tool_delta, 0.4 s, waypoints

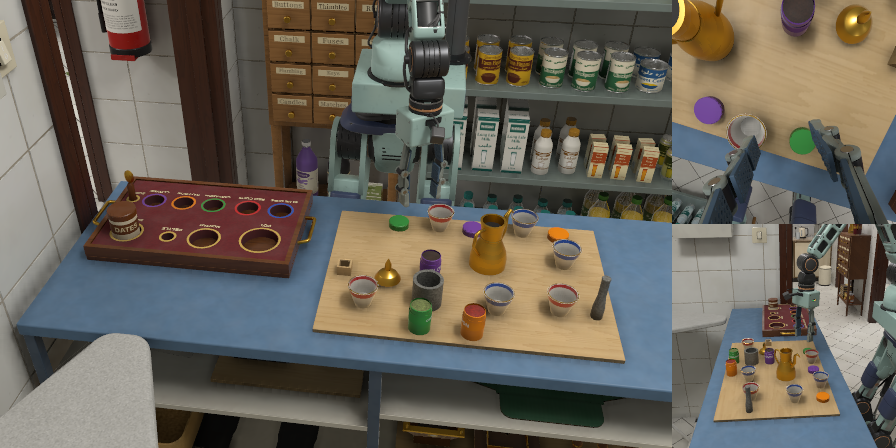R 168 788 1223, 1 100 -3, -90 -1 -43, 60. Base. Camera 904, 0 58 82, 100 0 0

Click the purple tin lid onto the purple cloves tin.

R546393547500497475500
